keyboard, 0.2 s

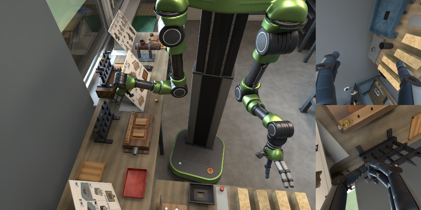R -325 1009 884, -41 90 -13, -39 -30 -87, 0, tips 0 -9 144, 12 9 147, -12 7 146. L 472 939 324, 4 56 -83, -11 83 55, 126, tips 0 75 145, 12 -74 147, -12 -74 147. Base. Camera 1214, -5 77 64, 100 6 0

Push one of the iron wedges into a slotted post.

R> a8 f2 w3 i5 q9 l5 L> a1
